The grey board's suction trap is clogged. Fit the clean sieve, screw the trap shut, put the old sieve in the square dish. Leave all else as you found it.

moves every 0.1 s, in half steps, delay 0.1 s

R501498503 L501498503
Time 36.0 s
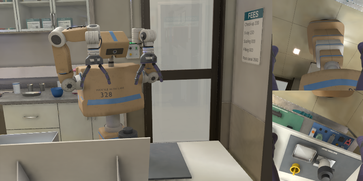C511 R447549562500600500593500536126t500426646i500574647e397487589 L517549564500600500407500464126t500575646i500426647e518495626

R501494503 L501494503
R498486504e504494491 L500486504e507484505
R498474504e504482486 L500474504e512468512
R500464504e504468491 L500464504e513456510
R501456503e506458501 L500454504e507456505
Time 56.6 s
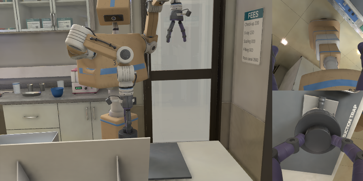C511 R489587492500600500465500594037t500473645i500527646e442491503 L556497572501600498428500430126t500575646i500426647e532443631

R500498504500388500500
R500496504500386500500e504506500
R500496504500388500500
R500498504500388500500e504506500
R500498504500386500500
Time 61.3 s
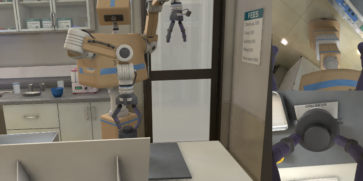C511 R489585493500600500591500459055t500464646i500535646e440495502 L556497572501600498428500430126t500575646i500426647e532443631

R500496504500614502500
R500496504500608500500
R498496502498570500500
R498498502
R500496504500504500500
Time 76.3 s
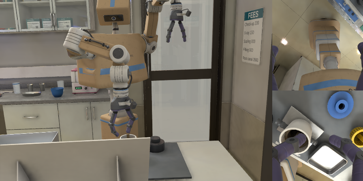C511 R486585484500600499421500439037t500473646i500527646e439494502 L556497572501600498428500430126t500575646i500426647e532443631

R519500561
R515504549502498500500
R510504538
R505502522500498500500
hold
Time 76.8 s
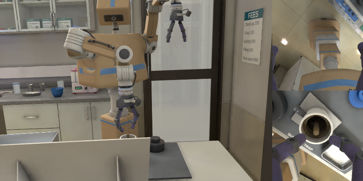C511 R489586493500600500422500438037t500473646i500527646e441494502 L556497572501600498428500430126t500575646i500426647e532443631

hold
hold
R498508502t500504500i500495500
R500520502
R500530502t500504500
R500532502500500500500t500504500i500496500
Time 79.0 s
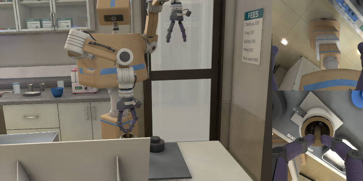C511 R488583493500600500422500438006t500488645i500511646e440493502 L556497572501600498428500430126t500575646i500426647e532443631

R441438519e442454499
R415460525e420466498
R401482527e410486499
R397502527
R405516527
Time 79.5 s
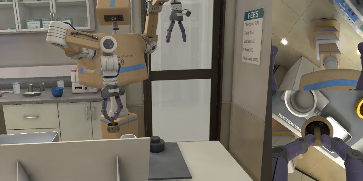C511 R468577497501600499422500438006t500488645i500511646e418488502 L556496572501600498428500430126t500575646i500426647e532443631

R421532524
R439546519
R461552512
R476550509
R488540507
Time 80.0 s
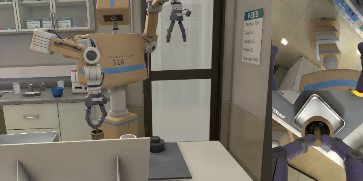C511 R454588501500600500422500438006t500488645i500511646e406495503 L556497572501600498428500430126t500575646i500426647e532443631

R494530504
R498516502
hold
hold
hold
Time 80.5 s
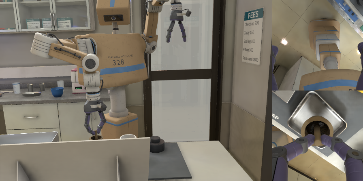C511 R453593501500600500422500438006t500488645i500511646e406497502 L556497572501600498428500430126t500575646i500426647e532443631

hold
hold
R502496504
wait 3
R500508506496500500500
R502520508494500502500
R500528506
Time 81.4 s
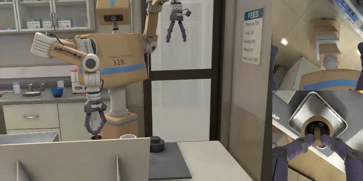C511 R454595501499600498422498438006t500488645i500511646e408498502 L556497572501600498428500430126t500575646i500426647e532443631

R500530504
R500526502
R500518502
hold
hold
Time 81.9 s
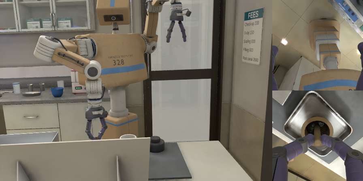C511 R454601501499600498422498438006t500488645i500511646e410501501 L556497572501600498428500430126t500575646i500426647e532443631

hold
R500498502498502500500t500506498i500490496
R500498502498506500500t500501500i500499500
R498496504500508500500t500498500i500502500
R498494504500508500500t500496500i500504500
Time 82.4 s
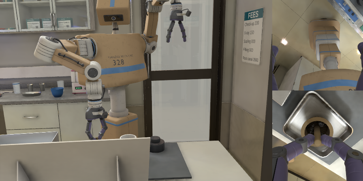C511 R454601501499600497420497440008t500487645i500512646e410501501 L556497572501600498428500430126t500575646i500426647e532443631

R500480502500504500500t500489500i500511500
R500460498500500500500t500486500i500515500
R499444482502498500500t500490500i500511500
R496442458502498500500
R494456426502498500500
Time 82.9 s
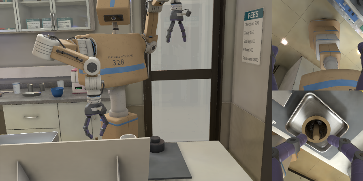C511 R453593498499600498419498441036t500473645i500526646e407497502 L556497572501600498428500430126t500575646i500426647e532443631

R491476404502496500500
R491490400
R491498408
R494504424498498500500
R495508440498496500500
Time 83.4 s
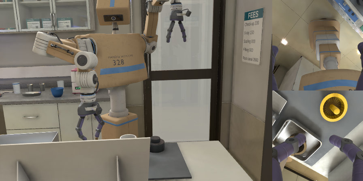C511 R452590473500600500421500439038t500473645i500527646e411497501 L556497572501600498428500430126t500575646i500426647e532443631

R496514458
R497518476500498500500
R497512490
hold
R500496502
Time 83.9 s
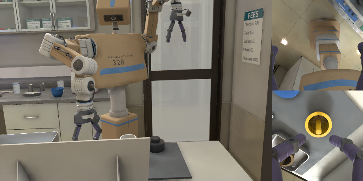C511 R451594466500600501422500438038t500473645i500527646e416499500 L556497572501600498428500430126t500575646i500426647e532443631

hold
hold
R500510504t500504500i500496500
R498524502
R498532502i500496500
R498532504t500504500i500496500
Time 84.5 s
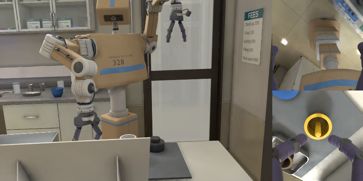C511 R451598466500600501422500438030t500476645i500523646e417501500 L556497572501600498428500430126t500575646i500426647e532443631

R498528504i500496500
R500518504t500504500i500496500
R500508504t500504500i500496500
Ri500496500
Rt500503500i500496500
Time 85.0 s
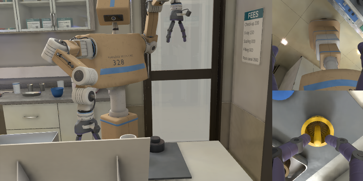C511 R451603466500600500422500438019t500482645i500518646e418504500 L556497572501600498428500430126t500575646i500426647e532443631

Rt500503500i500496500
Rt500504500i500496500
Ri500496500
Rt500504500i500496500
Rt500501500i500495500
Rt500502499i500495498
Rt500507496i500488494
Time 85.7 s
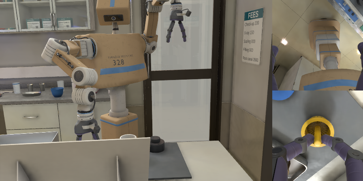C511 R451603466500600500422500438009t500486646i500512647e418504500 L556497572501600498428500430126t500575646i500426647e532443631

Rt500513494i500481490
Rt500513494
hold
hold
R500478504
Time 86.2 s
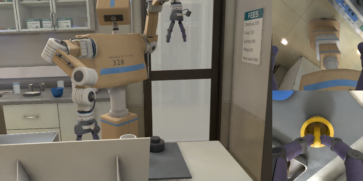C511 R451603466500600500422500438006t500488645i500510646e418504500 L556497572501600498428500430126t500575646i500426647e532443631

R500458504
R504436508
R513422513
R529416522
R546418534
